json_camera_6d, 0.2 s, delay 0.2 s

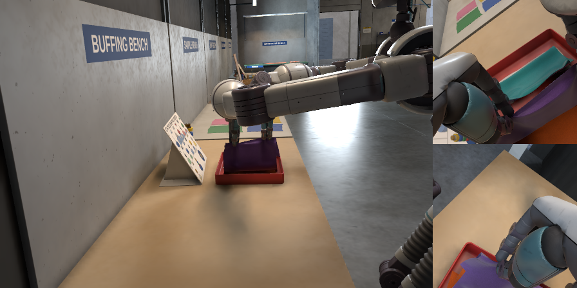R 226 -38 1704, 6 97 25, -9 25 -96, 0, tips 22 51 151, 30 69 154, 6 67 153. L 82 -10 1724, 5 97 24, -10 24 -96, 0, tips 21 -52 152, 30 -70 154, 6 -67 152. Base. Camera 586, -5 -97 -24
{"right": {"position": [0.226, -0.038, 1.704], "rotation": [0.994, -0.038, -0.106, -0.093, 0.251, -0.963], "gripper": 0.000, "thumb": [0.022, 0.051, 0.151], "index": [0.030, 0.069, 0.154], "middle": [0.006, 0.067, 0.153]}, "left": {"position": [0.082, -0.010, 1.724], "rotation": [0.994, -0.021, -0.108, -0.099, 0.245, -0.965], "gripper": 0.000, "thumb": [0.021, -0.052, 0.152], "index": [0.030, -0.070, 0.154], "middle": [0.006, -0.067, 0.152]}, "base": [0.000, 0.000, 0.000]}

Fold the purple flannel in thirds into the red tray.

{"right": {"position": [0.225, -0.020, 1.695], "rotation": [0.994, -0.038, -0.106, -0.093, 0.252, -0.963], "gripper": 0.000, "thumb": [0.024, 0.064, 0.147], "index": [0.029, 0.059, 0.151], "middle": [0.006, 0.065, 0.152]}, "left": {"position": [0.080, 0.007, 1.715], "rotation": [0.994, -0.021, -0.108, -0.099, 0.245, -0.964], "gripper": 0.000, "thumb": [0.023, -0.064, 0.147], "index": [0.029, -0.061, 0.151], "middle": [0.006, -0.066, 0.152]}, "base": [0.000, 0.000, 0.000]}
